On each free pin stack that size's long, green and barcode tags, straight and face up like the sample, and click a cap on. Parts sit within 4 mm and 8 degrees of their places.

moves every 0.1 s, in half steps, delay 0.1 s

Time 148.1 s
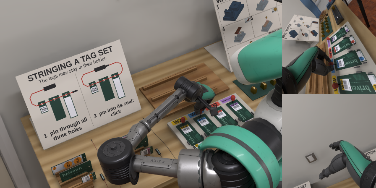C544 R545672553408535520509469595096t515488623i521606624m504606625r487607622l472604602e656709542 L533775511483597517428500430003t515466624i516440625m507455563r490457556l478458551e471727421

hold
hold
hold
L500504500t502488496i502512496
L498508499t502485495i502514495
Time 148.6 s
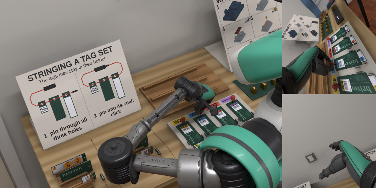C544 R545672553408535520509469595096t515488623i521606624m504606625r487607622l472604602e656709542 L533776512483597517428500430003t516466624i516440625m507455563r490457556l478458551e472727421

L498510499t502484495i502515495
L500508500t502485495
L500508500
L501510498
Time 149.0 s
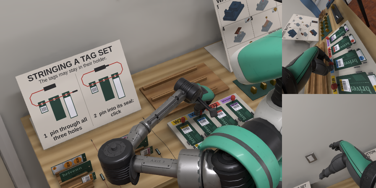C544 R545672553408535520509469595096t515488623i521606624m504606625r487607622l472604602e656709542 L533777512483597517428500430002t516465624i516441625m507455563r490457556l478458551e472728421

L501514498
L500516500500500500500
hold
hold
